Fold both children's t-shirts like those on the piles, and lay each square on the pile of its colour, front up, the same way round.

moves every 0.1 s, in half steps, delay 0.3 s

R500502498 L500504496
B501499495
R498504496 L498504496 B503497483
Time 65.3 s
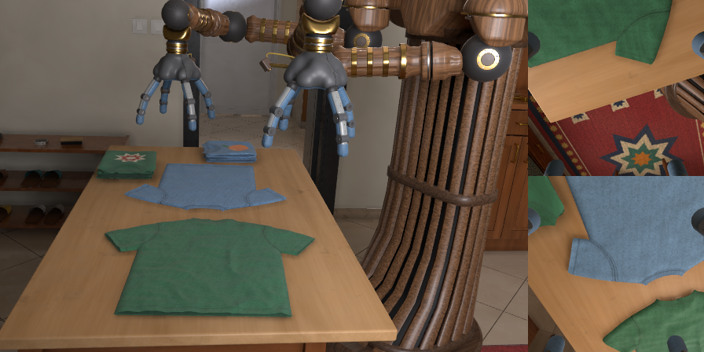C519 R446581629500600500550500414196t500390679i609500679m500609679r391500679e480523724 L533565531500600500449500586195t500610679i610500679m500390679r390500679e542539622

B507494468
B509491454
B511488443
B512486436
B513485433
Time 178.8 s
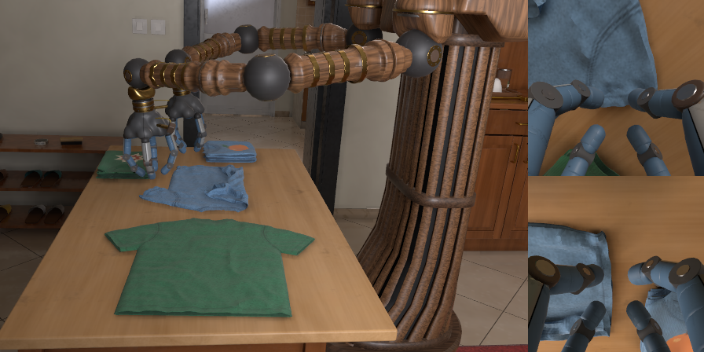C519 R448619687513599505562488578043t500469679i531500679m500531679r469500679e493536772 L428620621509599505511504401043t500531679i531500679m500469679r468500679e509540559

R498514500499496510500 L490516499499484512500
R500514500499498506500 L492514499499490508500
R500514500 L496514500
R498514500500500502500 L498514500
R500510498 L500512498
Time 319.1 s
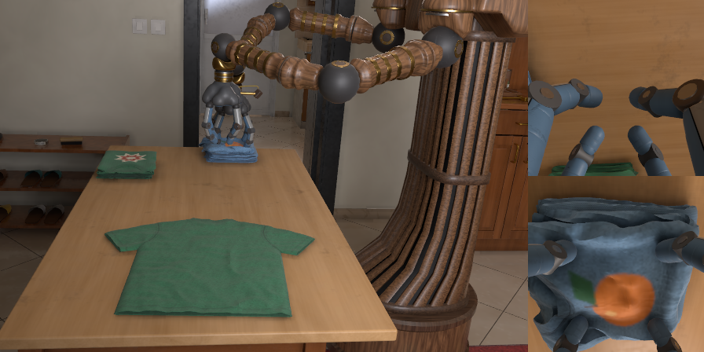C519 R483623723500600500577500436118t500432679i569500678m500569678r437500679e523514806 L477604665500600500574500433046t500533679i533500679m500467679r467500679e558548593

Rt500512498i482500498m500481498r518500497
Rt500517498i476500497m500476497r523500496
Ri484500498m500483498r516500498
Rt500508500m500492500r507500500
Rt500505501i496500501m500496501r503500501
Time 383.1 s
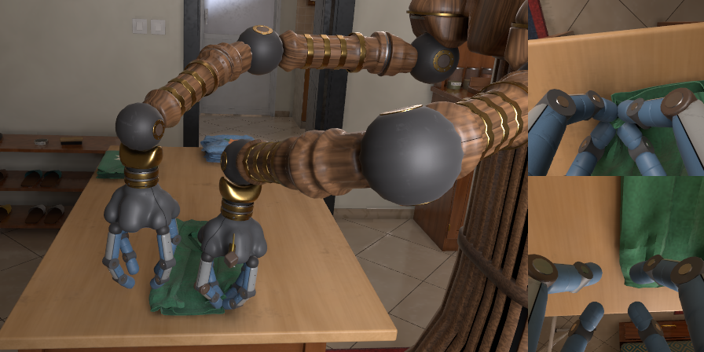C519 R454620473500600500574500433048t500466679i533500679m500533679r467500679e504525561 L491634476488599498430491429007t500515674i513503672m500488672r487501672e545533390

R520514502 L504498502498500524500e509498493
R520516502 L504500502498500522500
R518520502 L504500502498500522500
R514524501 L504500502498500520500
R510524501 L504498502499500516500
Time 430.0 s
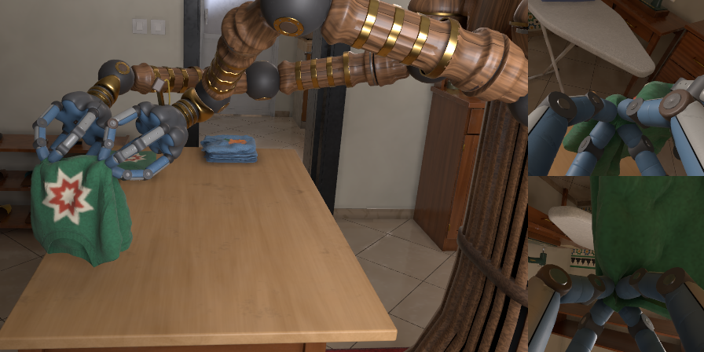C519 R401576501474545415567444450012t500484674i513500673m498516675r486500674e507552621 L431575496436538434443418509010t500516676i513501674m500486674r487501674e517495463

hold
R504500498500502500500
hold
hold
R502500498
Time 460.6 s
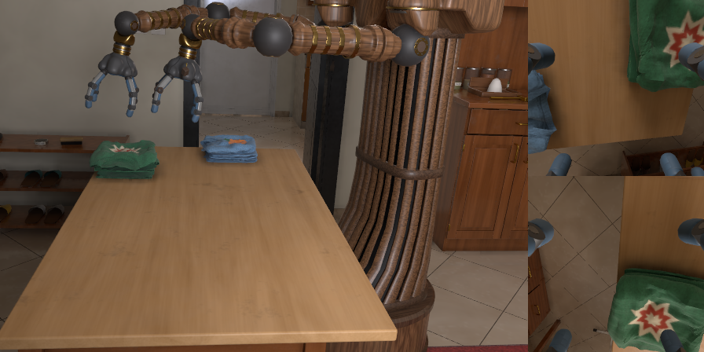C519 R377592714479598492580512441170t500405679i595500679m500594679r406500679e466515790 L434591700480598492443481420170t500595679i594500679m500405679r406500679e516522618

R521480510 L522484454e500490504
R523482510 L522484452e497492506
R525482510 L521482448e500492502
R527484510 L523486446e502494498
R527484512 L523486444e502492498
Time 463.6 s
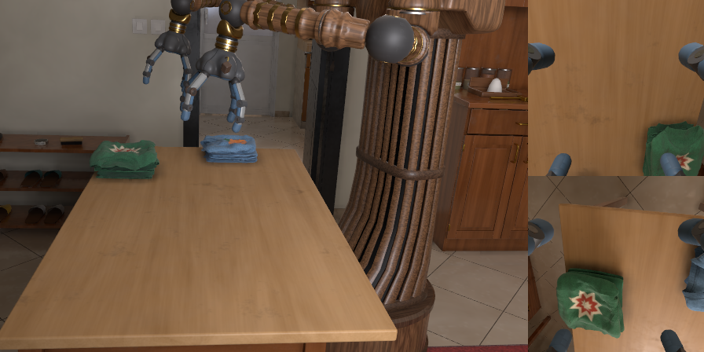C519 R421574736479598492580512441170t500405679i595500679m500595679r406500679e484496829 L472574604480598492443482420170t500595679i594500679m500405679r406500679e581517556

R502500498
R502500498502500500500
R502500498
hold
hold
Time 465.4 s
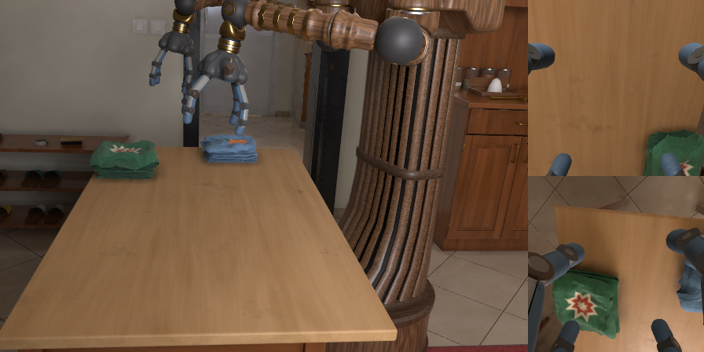C519 R424574737480598493580512441119t500440689i582502685m500578686r419501686e485495830 L474574599480598492443482420170t500595679i594500679m500405679r406500679e584518554

Rt500510492i492500499m500491499r506500500
Rr507500499
Rm500498499e508528525
Rm500499500e503548528
Re501566532
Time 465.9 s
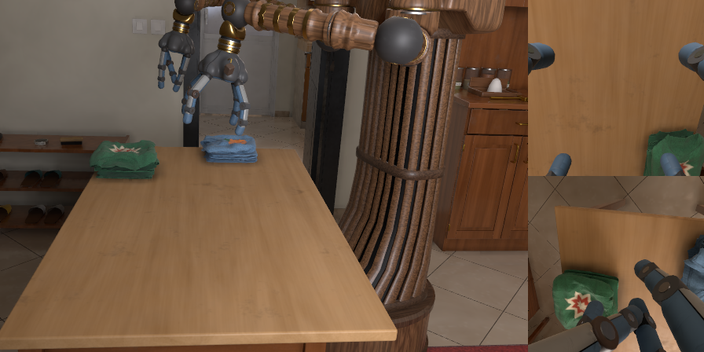C519 R424574737480598493580512441000t500525663i537505691m499536691r461504691e485495830 L474574599480598492443482420170t500595679i594500679m500405679r406500679e584518554

Rm500497499e501568530
Rm500497499e500568524
Re502568524
Rm500495499e504568524
R499500492e499560512
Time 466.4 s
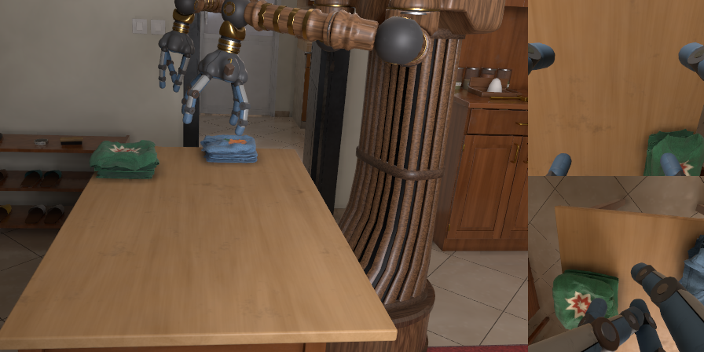C519 R424574737480598493580512441000t500527662i532505690m499538691r467504689e484504832 L474574599480598492443482420170t500595679i594500679m500405679r406500679e584518554

R480500472
R462502452500500502500
R453504442502500504500
R451504439501500506500m500496499 L502504496502500500500
R448506435e478510456
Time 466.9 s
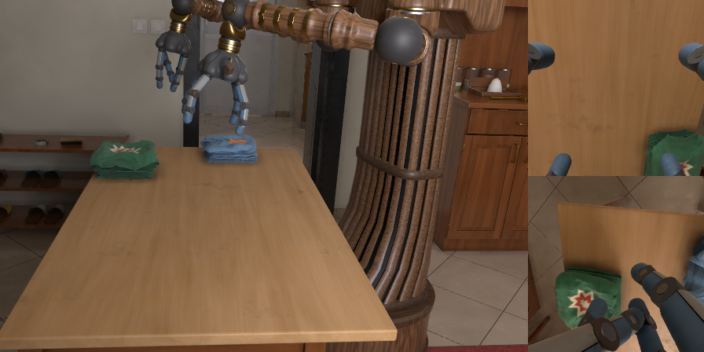C519 R422574735480598493580512441000t500527661i532505690m499537691r467504689e480515829 L474574599480598492443481420170t500595679i594500679m500405679r406500679e585518554

R444508433499500506500
R442508431501498506500t500502498m500497499
R440510430501498506500
R438514428499500508500t500501498e481520442
R440518428499500508500t500502498m500499500e485516442
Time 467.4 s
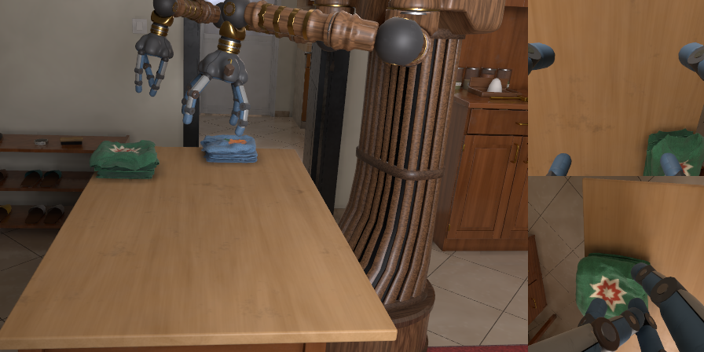C519 R405575716476597493580515442000t500527661i532505690m499536690r467504689e471515810 L474574599480598492443482420170t500595679i594500679m500405679r406500679e585518554

R442520431501500508500t500501498e487520439
R442522433501500510500t500500499e489526439
R444526435499498510500e491528441
R447528437499498508500t500503497m500497499e494526437
R449532441501500510500t500504497e499528442
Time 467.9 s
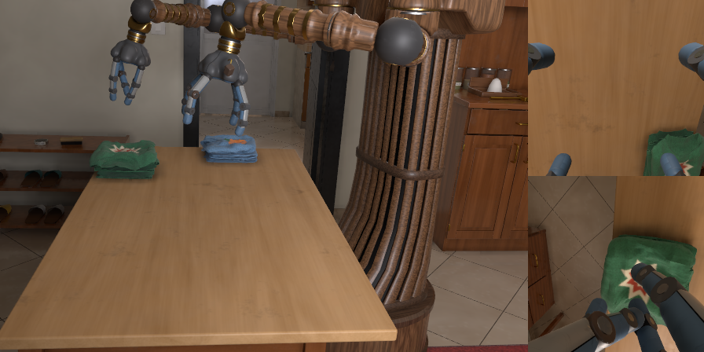C519 R388580696472596494579520442000t500527661i532505690m499536690r467504689e465518786 L474574599480598492443482420170t500595679i594500679m500405679r406500679e585518554

R453534444501500510500t500505497m500497500e503530444
R456536448499498508500t500503498m500498500e505532446
R460536452499498508500t500501499
R466540459501500510500t500502498m500495499
R469542461501500510500t500502498
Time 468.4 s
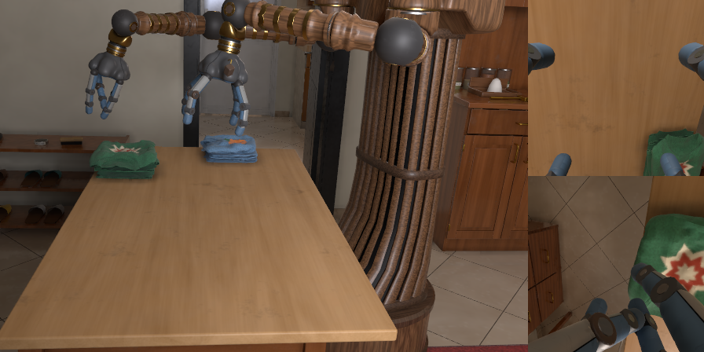C519 R373589680467594495579525443000t500528660i532505690m499537691r467504689e464523763 L474574599480598492443482420170t500595679i594500679m500405679r406500679e585518554

R473542465501500508500t500501499m500496499
R479544470501498508500t500502498
R482544474499498508500t500501499
R484544478499500508500m500497499
R487544483501500508500
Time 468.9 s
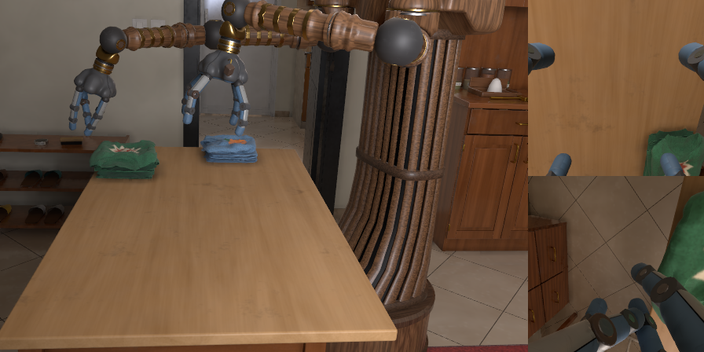C519 R364600669462592495578529444000t500527661i532505690m499536690r467504689e468530742 L474574599480598492443482420170t500595679i594500679m500405679r406500679e585518554

R491542485m500498499
R495542490500500504500m500499500
R499540492
R502538496m500501500e520524460
R506534497m500499500e529520448
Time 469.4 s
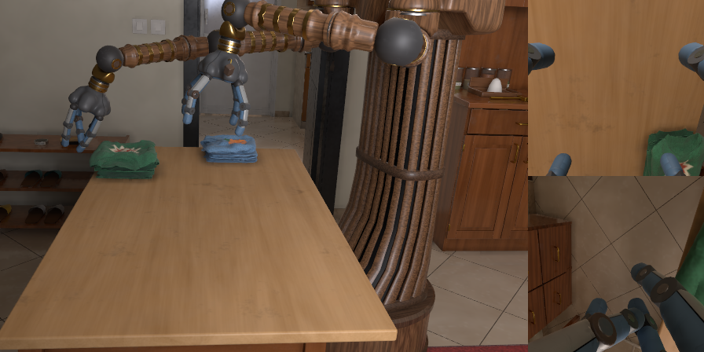C519 R359612664458590495577533445000t500528661i532505690m499535690r467504689e473537728 L474574599480598492443482420170t500595679i594500679m500405679r406500679e585518554

R510530499e505520488
R512526501e483520537 L504502498
R506512505t500501499m500497500e482508541
Rm500496499e490504525
Rm500495499
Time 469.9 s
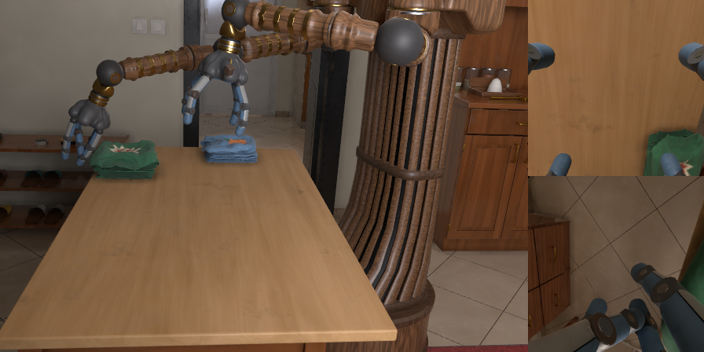C519 R359622663457590495576534445000t500528660i532505690m499537691r467504689e480543716 L474574598480598493443482420170t500595679i594500679m500405679r406500679e585518554

Rm500495499
hold
R510500501
R512498501
R514498501498502500500
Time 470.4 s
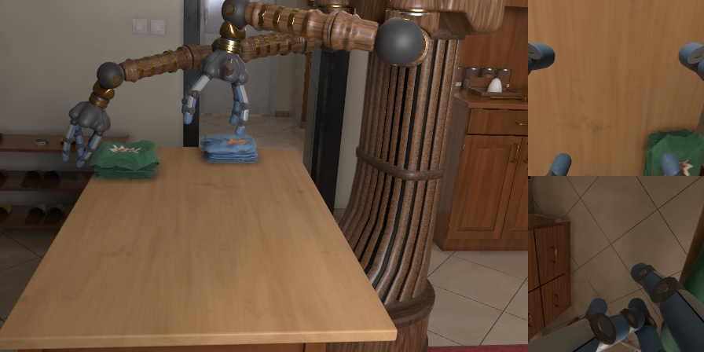C519 R359623663457590495576534445000t500527661i532505690m499536690r467504689e478543719 L474574599480598493443482420170t500595679i594500679m500405679r406500679e585518554

R518498502498504500500t500501499
R518498504498504500500e481510551
R518498502498504500500e486512547
R518502502498504500500t500501499m500497499
R518502502
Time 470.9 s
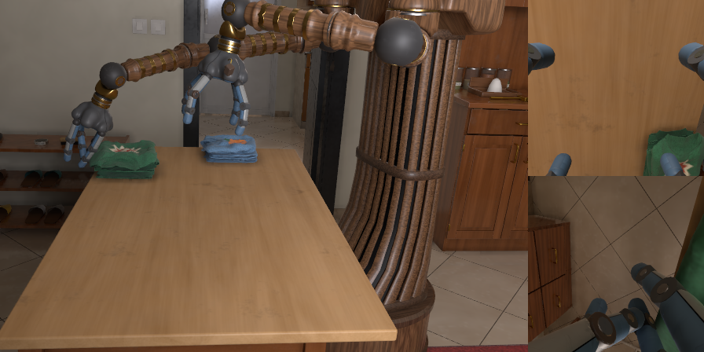C519 R361623663456590495575534443000t500527661i532505690m499536691r467504689e474542727 L474574599480598493443482420170t500595679i594500679m500405679r406500679e585518554

R518498500500502500500m500497499
R518500502
R516500499m500498500
R512500501
R508500501
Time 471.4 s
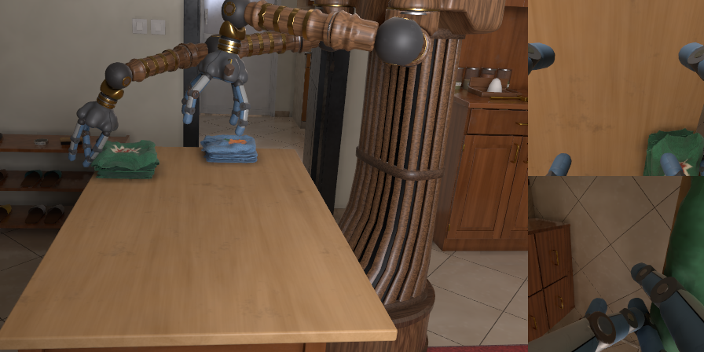C519 R365623663456590496573533440000t500527661i532505690m499535690r467504689e471542736 L474574599480598493443482420170t500595679i594500679m500405679r406500679e585518554

Rm500496499
hold
Rm500496499
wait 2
R504500500
hold
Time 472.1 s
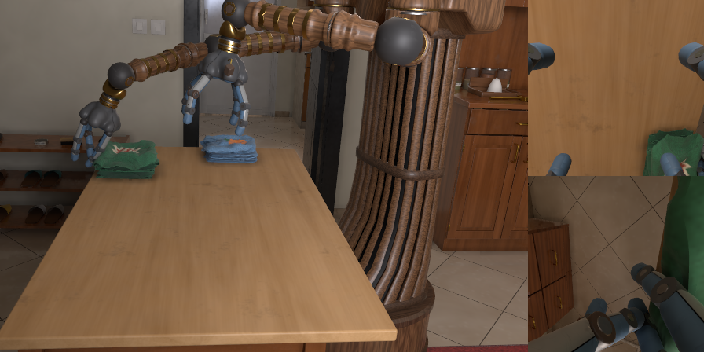C519 R367623664456590496573533440000t500527661i532505690m499535690r467504689e470542738 L474574599480598493443482420170t500595679i594500679m500405679r406500679e585518554

hold
R502500500
hold
hold
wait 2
R508500499498500496500
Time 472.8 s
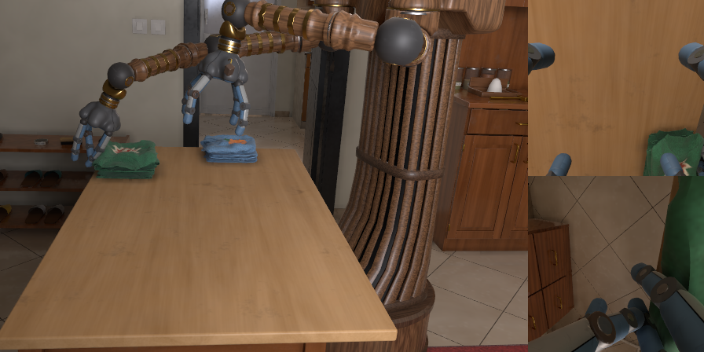C519 R366623664456590496573533441000t500527661i532505690m499535690r467504689e470542739 L474574599480598493443482420170t500595679i594500679m500405679r406500679e585518554

R512498497499502494500
R514498495499502492500
R515496491501500490500
R515496493501500490500
R515498493501500492500
R512498495501500494500
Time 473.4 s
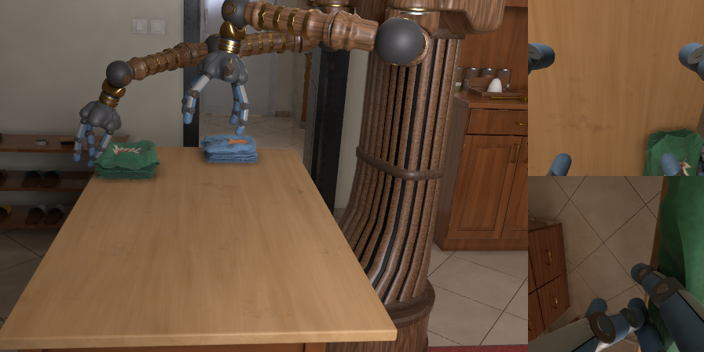C519 R368623663461592495574528440000t500527661i532505690m499535690r467504689e470542737 L474574599480598492443482420170t500595679i594500679m500405679r406500679e585518554

R512500497500500496500
R508500499
L502502498
Rm500496499
Rm500495499
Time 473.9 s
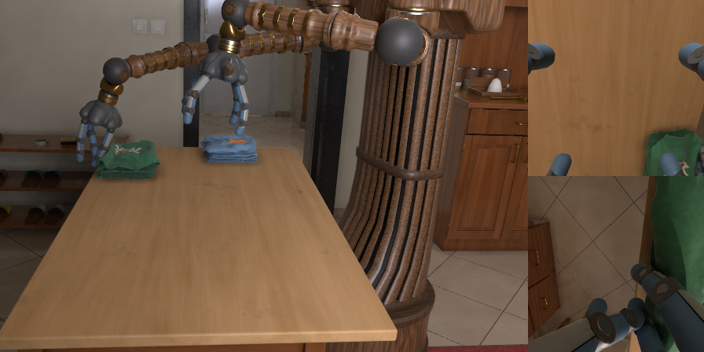C519 R371622662467594495576524440000t500527661i532505689m499535690r467504689e472542733 L474574599480598493443482420170t500595679i594500679m500405679r406500679e585518554

Rm500495499
Rm500496500
Rm500497500
Rt500501499
Rt500504496
hold
Rt500505496
R498498498502500500500
R488498497t500501499
R486496497502500502500t500503498
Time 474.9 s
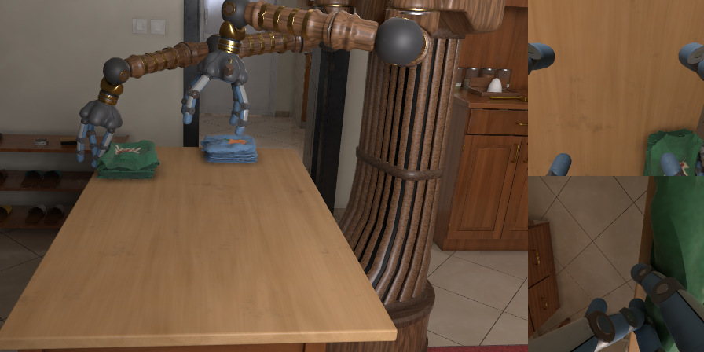C519 R371622662467594496576524440000t500527661i532505689m499537691r467504689e472542733 L474574599480598493443482420170t500595679i594500679m500405679r406500679e585518554

R488494499
R490490501
R494490503t500501499
R497486506t500502498
R502478504t500503497
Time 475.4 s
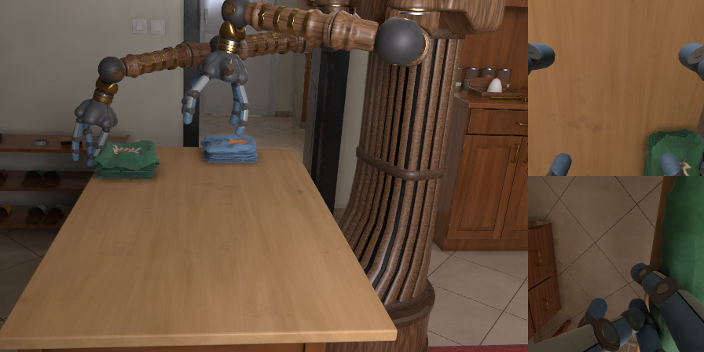C519 R367621662466594496576525440000t500528661i532505689m499538691r467504689e476541724 L474574599480598493443482420170t500595679i594500679m500405679r406500679e585518554

R501470508
R503462510
R505458510
R505458512t500502498m500495498
R507458513
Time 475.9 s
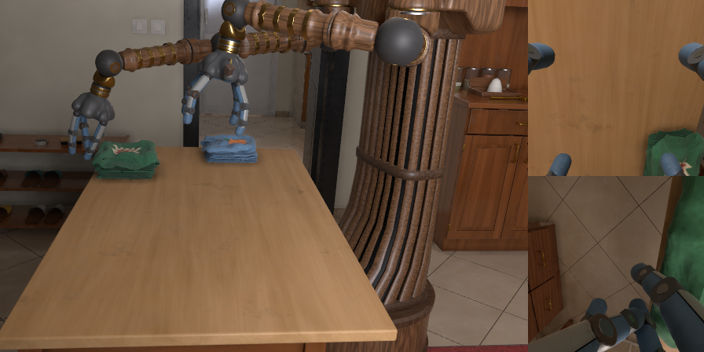C519 R365615663466594497576526440000t500527661i532505689m499538691r467504689e477539720 L474574599480598493443482420170t500595679i594500679m500405679r406500679e585518554

R513458517t500501498e472476562
R522460524500500496500t500500499m500498499e475478576
R529460531501500494500e475482578
R535462531501500492500t500501499m500501500
R537464531501500492500m500502501
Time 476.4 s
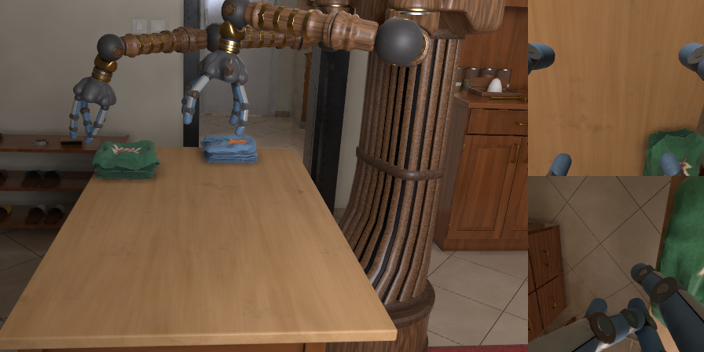C519 R366604667466594497576526440000t500528660i532505689m499535690r467504689e471532734 L474574599480598493443482420170t500595679i594500679m500405679r406500679e585518554

R537468531501500492500m500502501
R537472531501500490500
R539474534501500490500t500502499m500497500
R541476536501500490500
R545478536501500490500m500495499e497492574
